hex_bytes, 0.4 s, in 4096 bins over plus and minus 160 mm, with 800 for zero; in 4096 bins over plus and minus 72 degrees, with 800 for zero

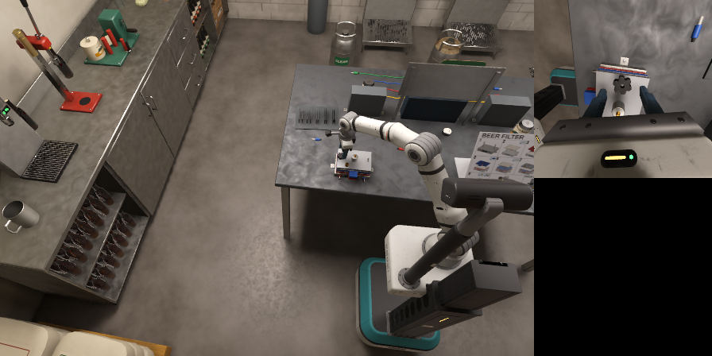R 297 1355 986, 0 100 -1, -6 1 100, 60. Base. Camera 1493, -5 85 53, 100 6 0

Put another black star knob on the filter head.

43998D78980C7FE613758800800800
